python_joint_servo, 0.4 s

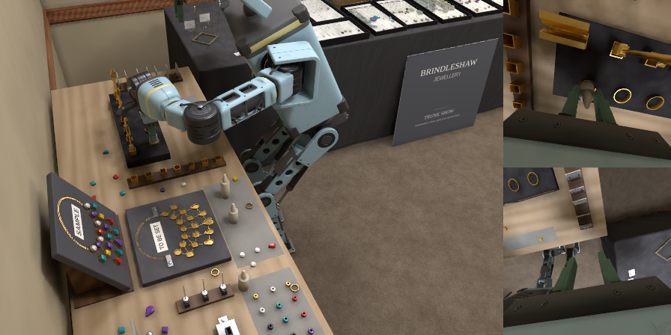R joints 152 70 -92 127 -62 106 -128, 350 -310 279, 1 1 -100, 15 -99 -1, 40. L joints 116 36 -92 99 89 -88 73, 509 160 67, -3 0 -100, 16 -99 -1, 27. Torso joints 395. Base. Camera 439 1396 1033, -17 -71 -68, -98 21 2
right.servo_j([2.659, 1.218, -1.611, 2.214, -1.077, 1.843, -2.228])
right.gripper.move(0.040)
left.servo_j([2.017, 0.623, -1.611, 1.737, 1.557, -1.530, 1.278])
left.gripper.move(0.027)
torso.move(0.395)
base.move(0.000, 0.000, 0.000)

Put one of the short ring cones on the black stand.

right.servo_j([2.659, 1.217, -1.611, 2.213, -1.078, 1.842, -2.228])
left.servo_j([2.000, 0.621, -1.617, 1.732, 1.541, -1.516, 1.276])
left.gripper.move(0.000)
